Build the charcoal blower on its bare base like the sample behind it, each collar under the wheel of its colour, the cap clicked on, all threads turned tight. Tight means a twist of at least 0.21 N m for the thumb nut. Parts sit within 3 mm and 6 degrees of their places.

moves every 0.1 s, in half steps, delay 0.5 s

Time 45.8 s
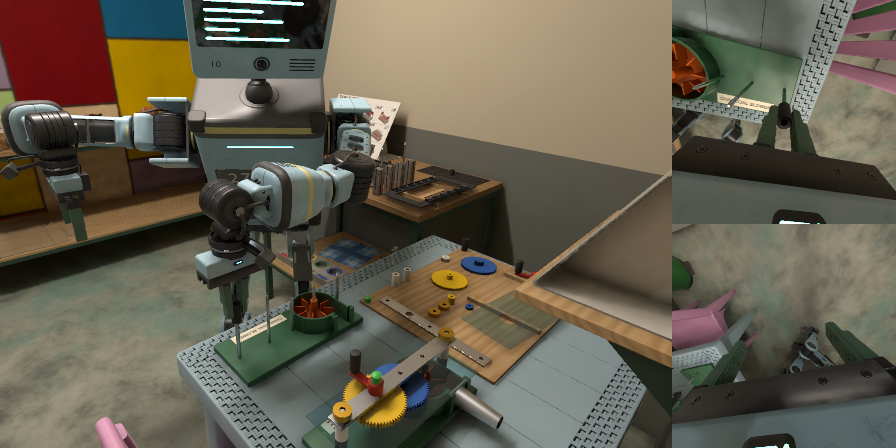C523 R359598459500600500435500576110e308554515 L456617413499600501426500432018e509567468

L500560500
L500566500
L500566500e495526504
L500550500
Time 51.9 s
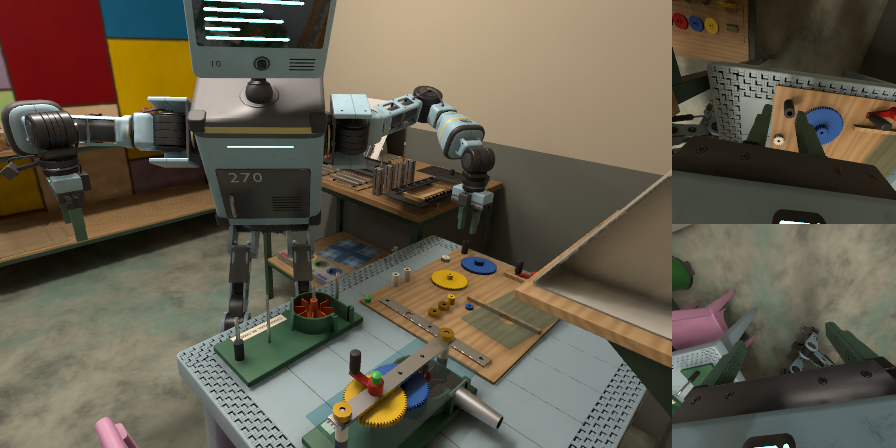C523 R359598459500600500435500576110e308554515 L603629539501600499561499420033e575545605

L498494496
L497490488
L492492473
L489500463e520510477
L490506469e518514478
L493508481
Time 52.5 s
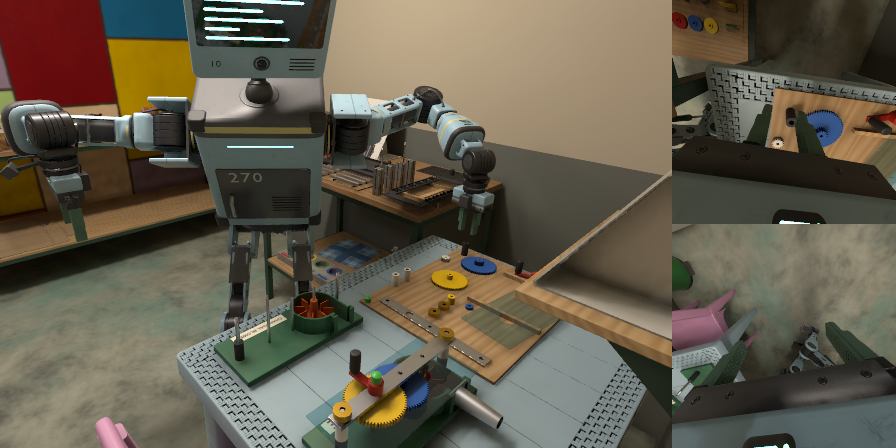C523 R359598459500600500435500576110e308554515 L604630539501600499561499421033e575545605

L498506490500500500500
hold
L500500500
hold
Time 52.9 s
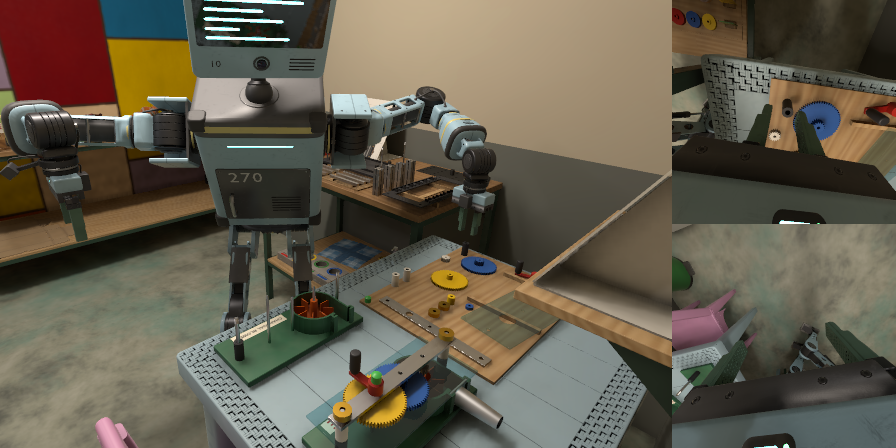C523 R359598459500600500435500576110e308554515 L602628534501600499561499421033e578546602

hold
hold
L500512500
L500526500
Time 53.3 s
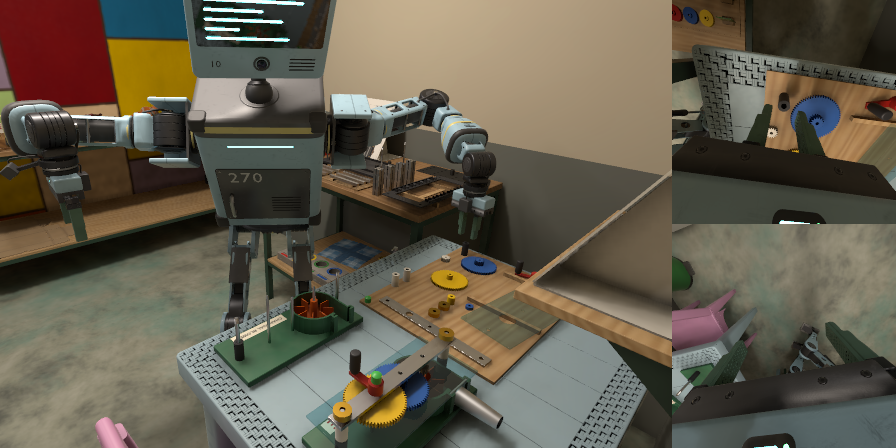C523 R359598459500600500435500576110e308554515 L601630531501600500561499421033e579547600

L502534499
L500534500
L500532500
L501528502
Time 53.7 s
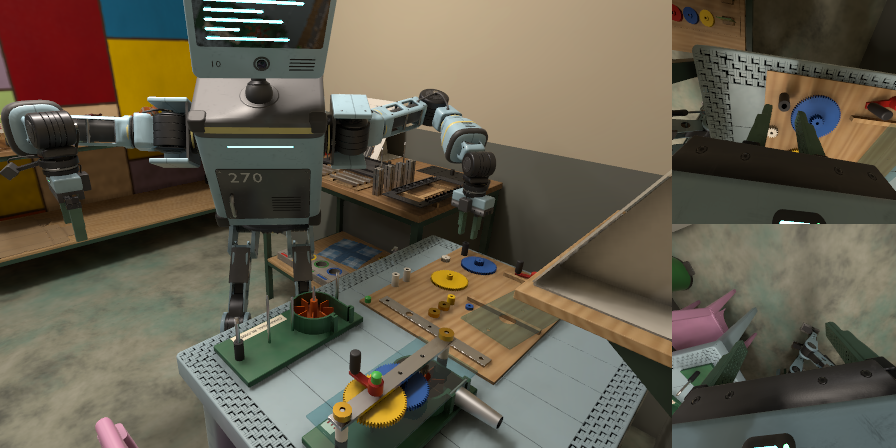C523 R359598459500600500435500576110e308554515 L601630531501600500561499421033e579547600

L501520502
L500510500
L499504498
hold
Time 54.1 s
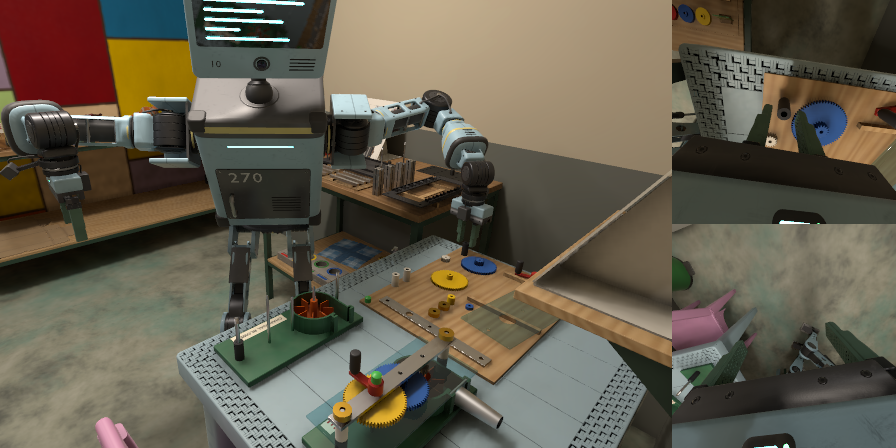C523 R359598459500600500435500576110e308554515 L601637531500600500561499421033e581548598

hold
hold
L500500500500500500477
hold
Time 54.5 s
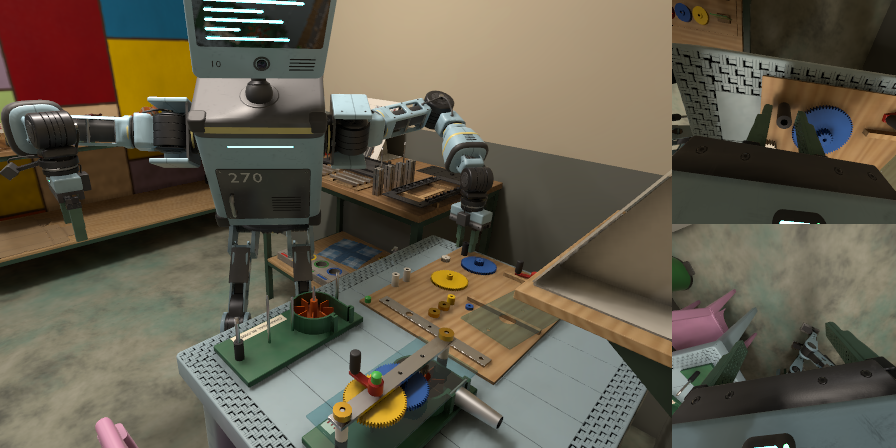C523 R359598459500600500435500576110e308554515 L601641531501600500561499421033e582548596

hold
hold
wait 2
L497488499e496504506
L490472493e493502510
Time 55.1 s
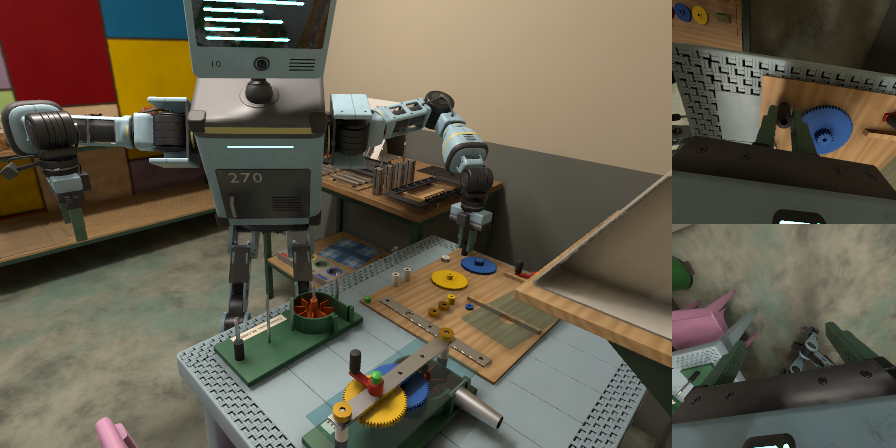C523 R359598459500600500435500576110e308554515 L601641531501600500561499421019e582548596

L470458479
L451452461500498500500
L436456448
L426464442501498502500e521510470
L420472438501498502500e529518458
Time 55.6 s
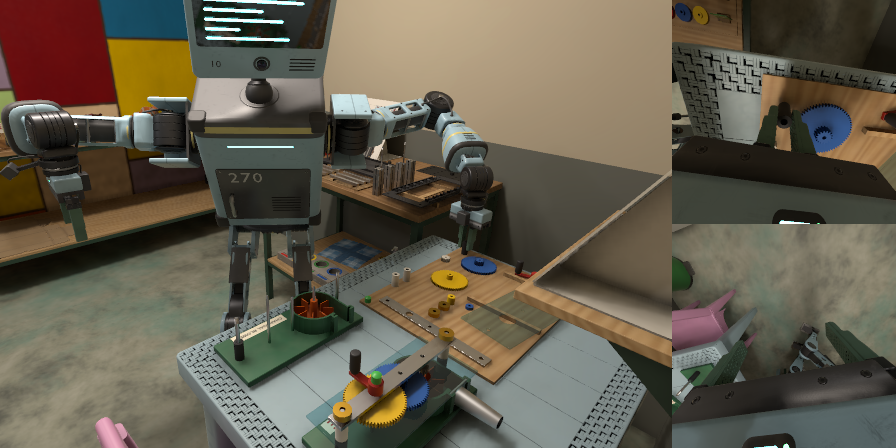C523 R359598459500600500435500576110e308554515 L601639531501600500561499421018e582549597

L420478438e533518447
L417480437500498500500e535520433
L420482438500496500500e534524427
L419482436
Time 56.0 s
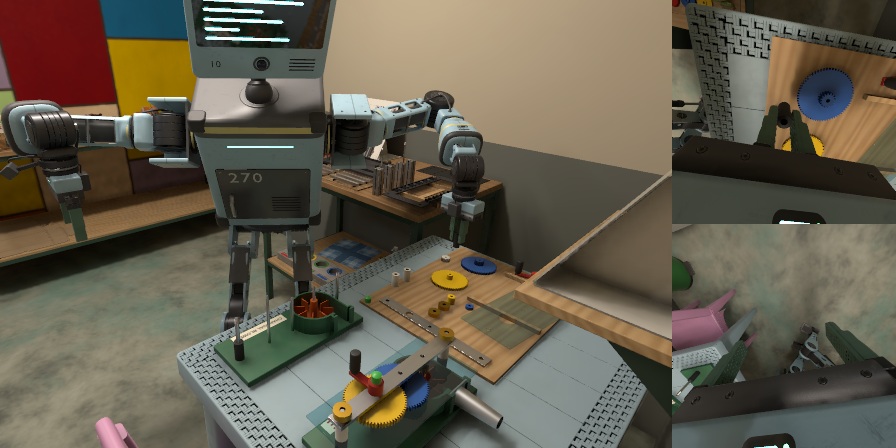C523 R359598459500600500435500576110e308554515 L589629522501600500562499421018e582548595

L420484438
L417484437501498502500
L417484437
L420484438498498501500
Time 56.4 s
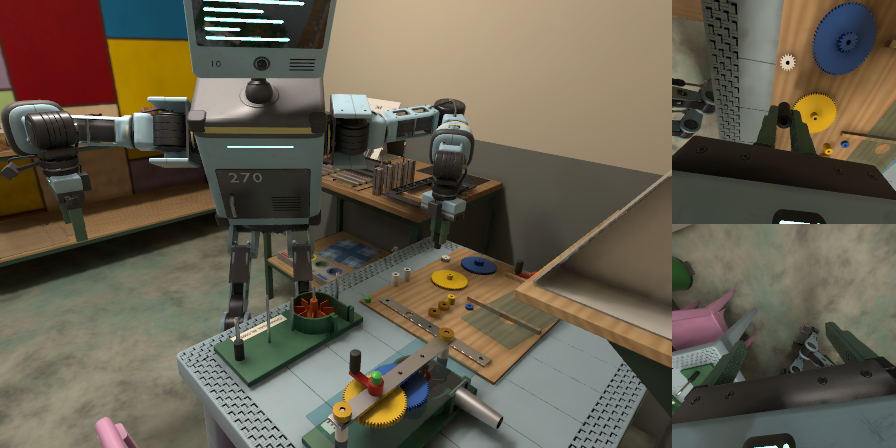C523 R359598459500600500435500576110e308554515 L572624509501600500563499422018e589552584

L419482436498496501500
L419482436e487520378
L420484438500498500500
L420482438
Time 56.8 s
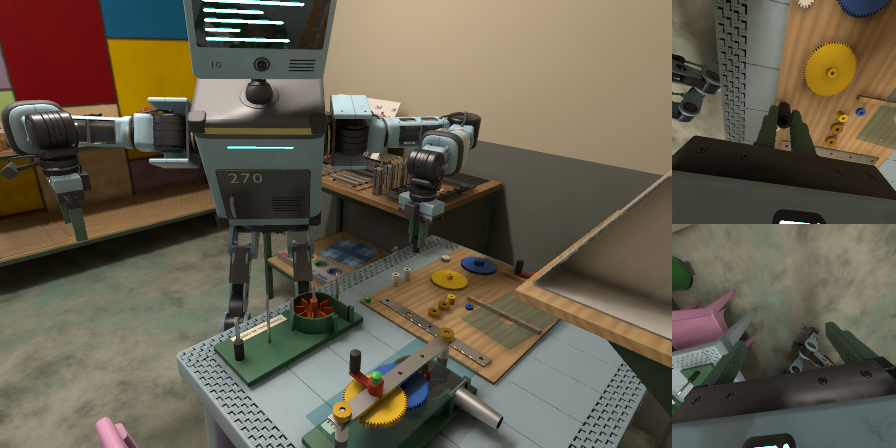C523 R359598459500600500435500576110e308555515 L554620495500600500564500423018e595558562

L417484437500498500500
L419484436
L420486438500498500500
L424490441
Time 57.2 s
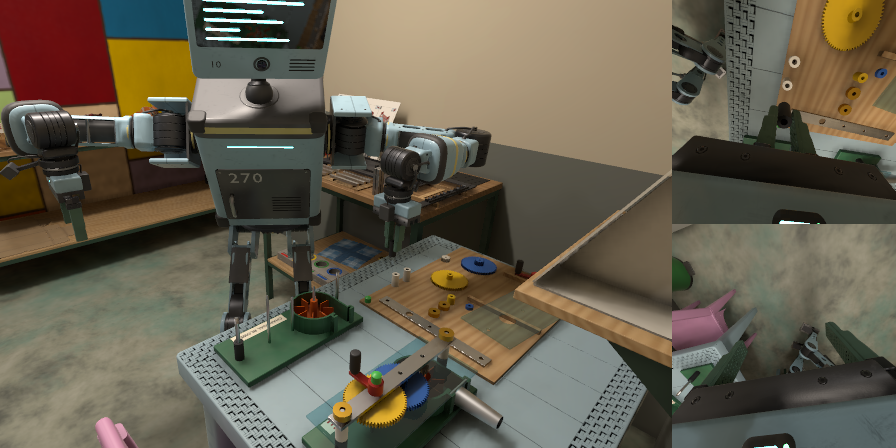C523 R359598459500600500435500576110e308554515 L536617481500600500566499425018e595564536

L427494444498498501500e439498422
L447500458
L468504475
L486506489
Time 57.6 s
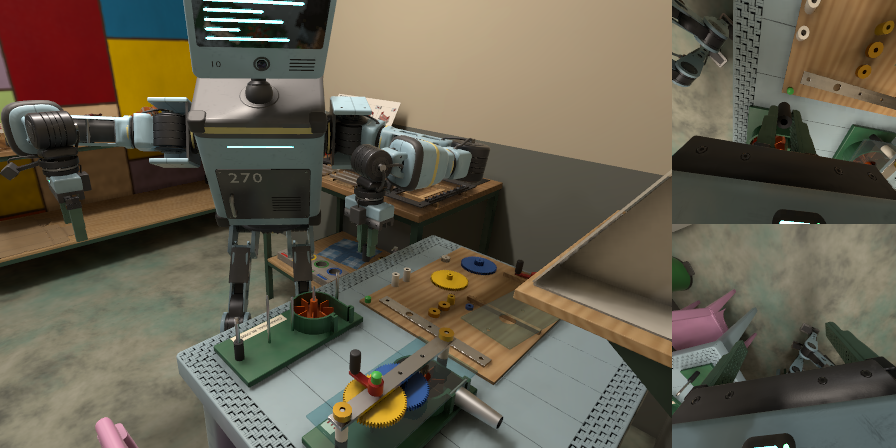C523 R359598459500600500435500576110e308554515 L519613468501600500567500426018e585567510

hold
hold
hold
hold
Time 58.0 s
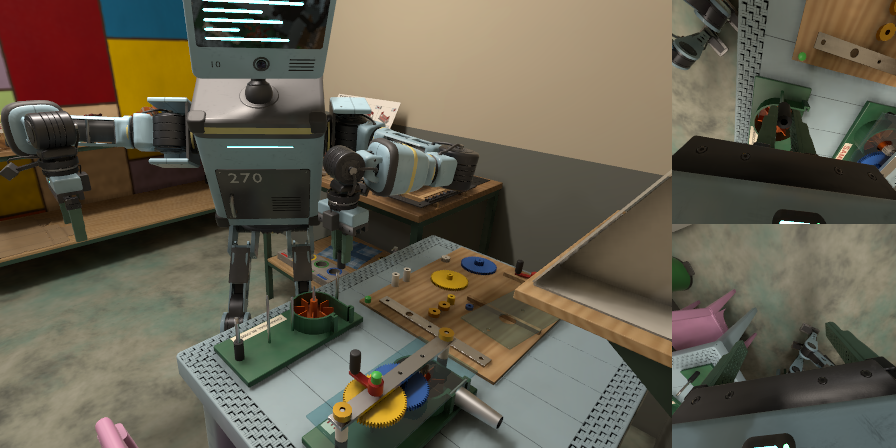C523 R359598459500600500435500576110e308554515 L505612457500600500568499426018e573568494

L498504501500498500500
L498508501
L498510501
L500512500
L500514500
L500512500
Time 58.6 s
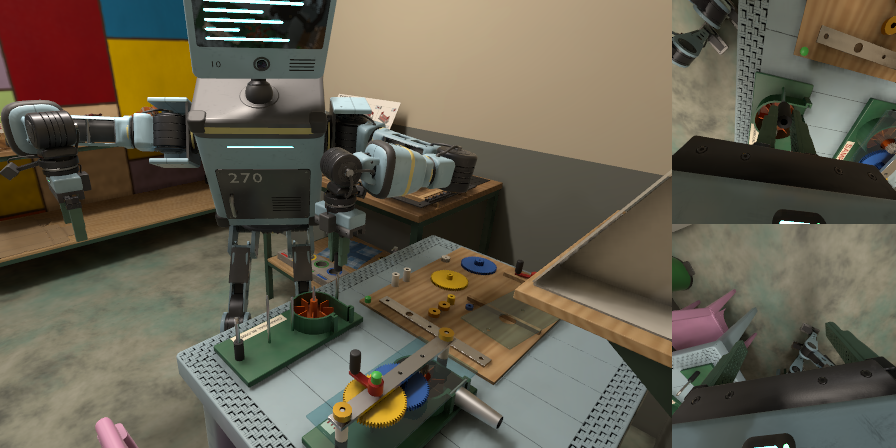C523 R359598459500600500435500576110e308554515 L504613456500600499568499426018e571568492

L500508500
hold
hold
hold
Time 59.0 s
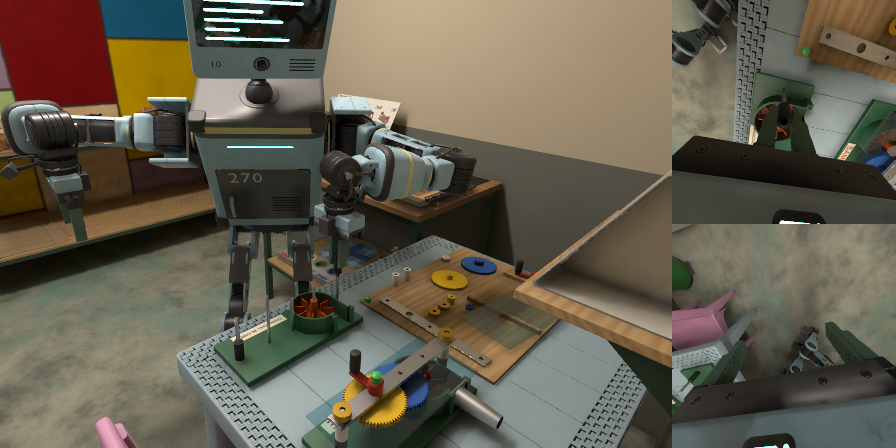C523 R359598459500600500435500576110e308554515 L504615456500600499568499427018e571569492

L500514500
L500530500
L501548502
L500558500
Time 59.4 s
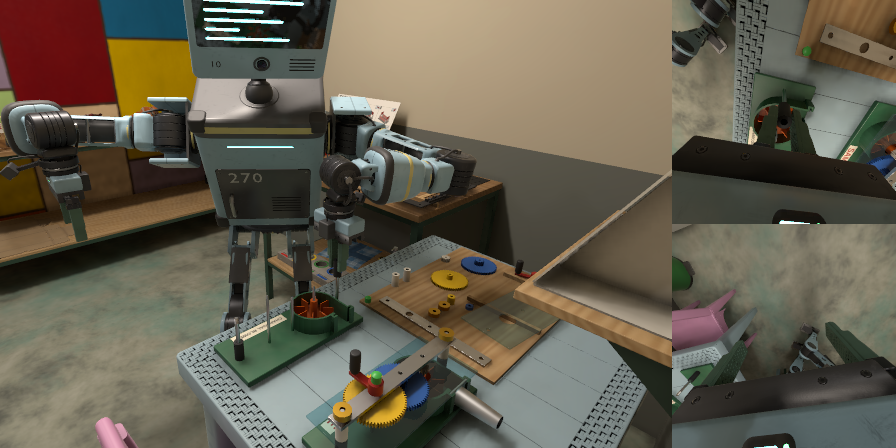C523 R359598459500600500435500576110e308554515 L504617456500600499568500427018e571570493

L500566500
L498566501
L498552501e500516504
L500532500
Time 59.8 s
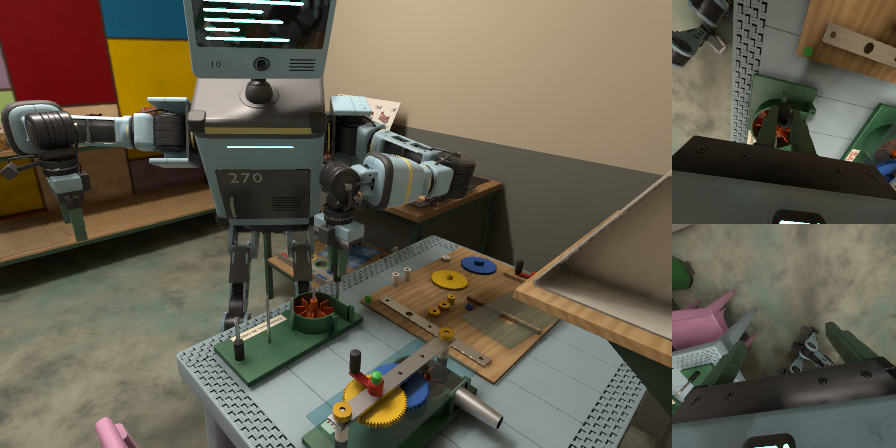C523 R359598459500600500435500576110e308554515 L504621456500600500568499427018e571572493

L500518500
L501510502
L500504500
hold
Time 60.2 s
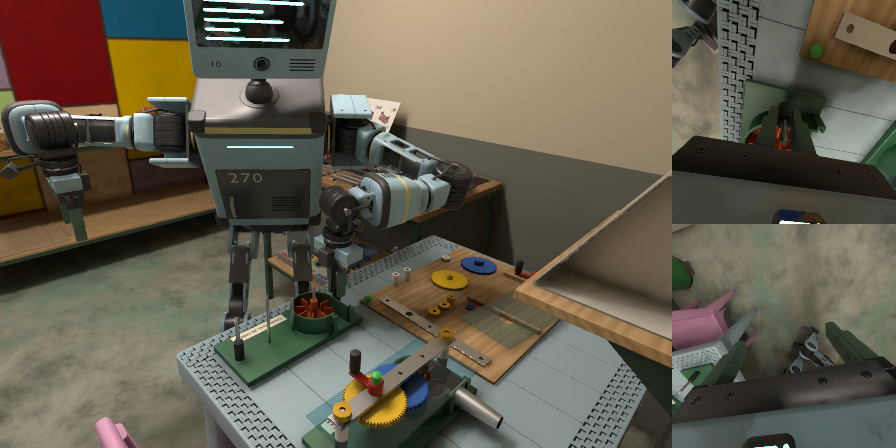C523 R359598459500600500435500576110e308554515 L504635456500600500568499427018e571578494

hold
L500500500500500500523
hold
hold
